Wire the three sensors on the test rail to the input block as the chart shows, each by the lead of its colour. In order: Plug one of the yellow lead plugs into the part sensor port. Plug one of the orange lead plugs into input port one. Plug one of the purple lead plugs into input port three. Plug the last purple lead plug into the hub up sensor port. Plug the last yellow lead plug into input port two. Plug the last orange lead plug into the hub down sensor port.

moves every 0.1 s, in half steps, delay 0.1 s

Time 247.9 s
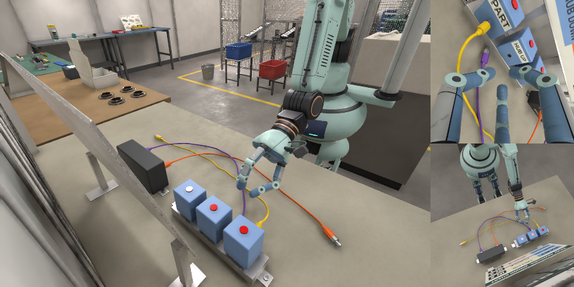C533 R517593340440555442420458543025t500480647i518510646m482510647e572479409

hold
R497502499500494500500
R496506500500488500500
R496510501500480500500
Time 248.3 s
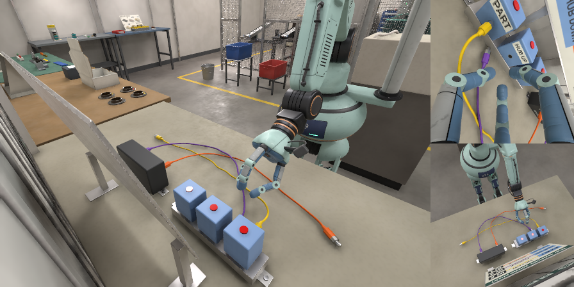C533 R517593340444556439417458538025t500480647i518510646m482510647e571479409

R496514501500470500500
R494518502499462498500
R492522501499458498500
R494520500500460500500
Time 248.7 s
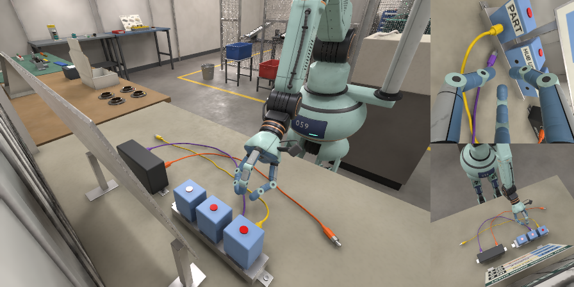C533 R516597340460556427411459517025t500480647i518510646m482510647e563482412

R496518501502466499500
R496512501500476500500
R496508501499484498500
R498504501499490498500
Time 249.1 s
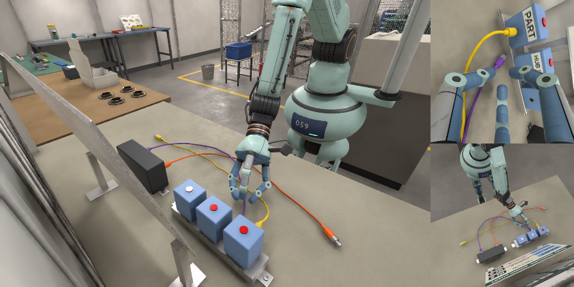C533 R516600340475556421409459500025t500480647i518510646m482510647e557485414

R500500500500496500500
hold
hold
R497502493
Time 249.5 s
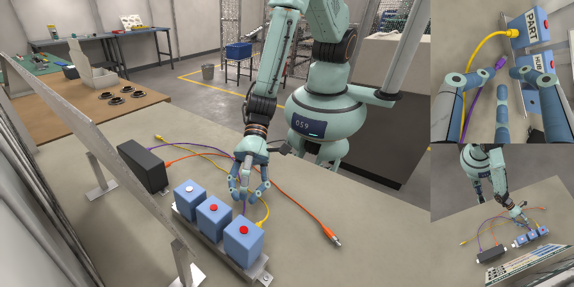C533 R516600340476556421409459498025t500480647i518510646m482510647e556485415

R494506485
R492512475
R491516467
R491520465500502500500
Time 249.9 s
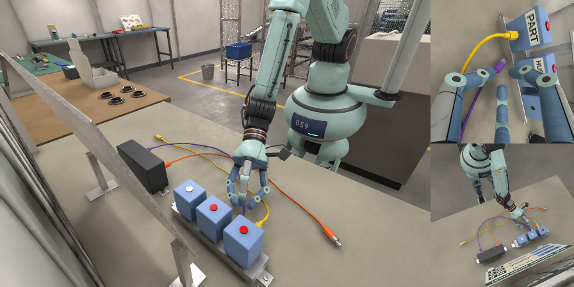C533 R514603334476556421409459498025t500480647i518510646m482510647e556488412

R490520468
R493520477
R497520486
R497514493
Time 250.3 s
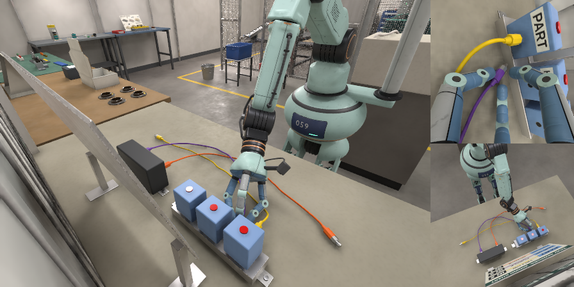C533 R513606329476556421409459499023t500482646i518510646m483511646e555493409

R499514496t500504500i496498500m503497500
Rt500503501
R497512499i496498500m502497500
R498512501t500499501i497499499m501497499
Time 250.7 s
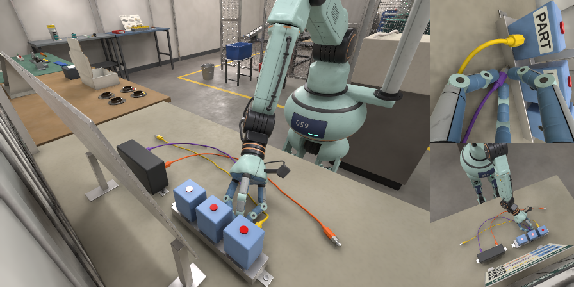C533 R513607329476556421409459499015t500487645i514508646m487511646e555494408

Rt500502499i493496497m505494497
Rt500502499m506493497
hold
hold
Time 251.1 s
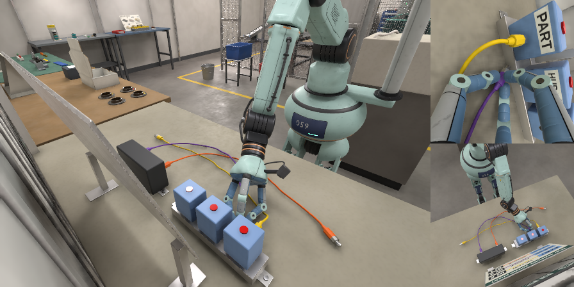C533 R513607329476556420409459499010t500488644i509505644m488511646e554495408

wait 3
R498508501
R498506501
R498502501
R498498501
R498492501
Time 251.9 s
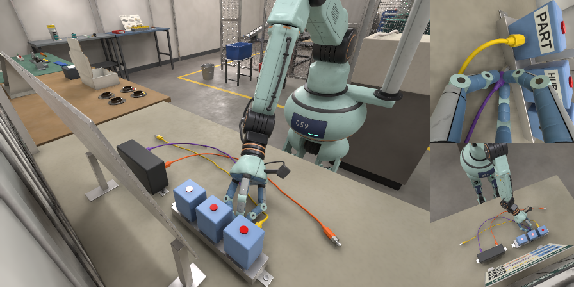C533 R513607329476556421409459499010t500487645i508505644m488510646e555494408

R498488501i501500500m504494498
R500484500t500502500i502501501m502496499
R500482500
R500480500
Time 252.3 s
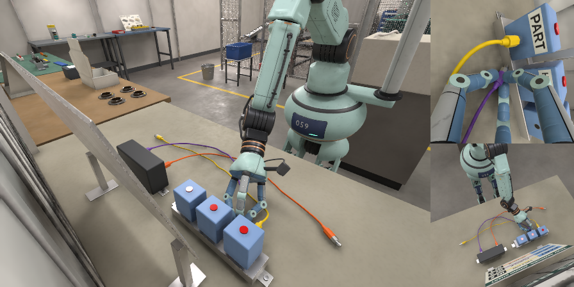C533 R513604329475556421409459499011t500485646i509505644m488510646e556492409

R500480500m503496498
R500484500
R500486500
R500492500
